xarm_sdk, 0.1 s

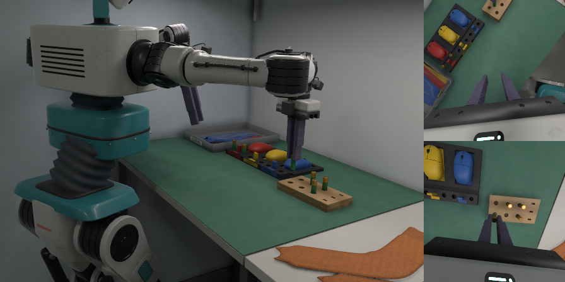R 350 -462 105, 0 -1 -100, -43 -91 1, 13. L 286 -164 177, 8 -25 -97, -94 -34 1, 39. Base. Camera -759 -920 474, 80 53 -27, 56 -83 2
right.set_servo_cartesian([349.8, -462.1, 104.6, 179.6, -0.1, -25.2])
right.set_gripper_position(90)
left.set_servo_cartesian([285.7, -163.7, 176.7, 179.7, -15.1, -70.2])
left.set_gripper_position(260)
base.move(0.0, 0.0, 0.0)

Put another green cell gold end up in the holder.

right.set_servo_cartesian([368.2, -431.7, 104.6, 179.6, -0.1, -25.2])
right.set_gripper_position(70)
left.set_servo_cartesian([286.0, -163.7, 176.7, 179.7, -15.2, -70.2])
base.move(-0.2, 0.0, 0.0)
